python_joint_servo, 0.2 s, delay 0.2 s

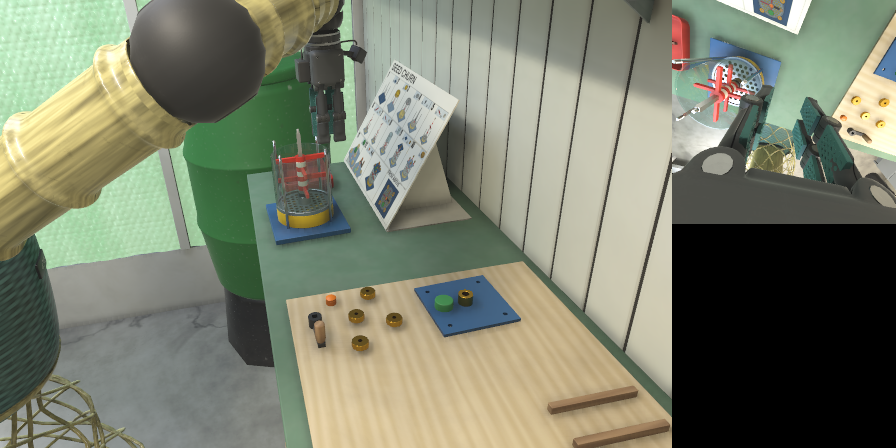R joints 123 24 74 92 -60 -88 68, 731 17 242, 0 1 -100, -9 -100 -1, 36. Torso joints 526. Base. Camera 445 -900 555, 26 84 -47, 94 -33 -6
arm.servo_j([2.142, 0.416, 1.299, 1.603, -1.052, -1.532, 1.192])
arm.gripper.move(0.036)
torso.move(0.526)
base.move(0.000, 0.000, 0.000)

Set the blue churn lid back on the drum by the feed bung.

arm.servo_j([2.106, 0.555, 1.248, 1.640, -1.122, -1.523, 1.089])
torso.move(0.527)
